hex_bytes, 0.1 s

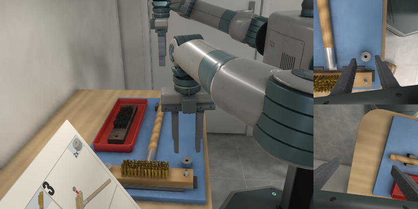R 13 337 1124, 0 100 0, -6 0 -100, 128. L 65 427 609, 0 100 0, 100 0 1, 45. Camera 505, -2 44 90, 100 4 0

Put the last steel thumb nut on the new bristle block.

8008008008008008000008077FF8AE800800800A62
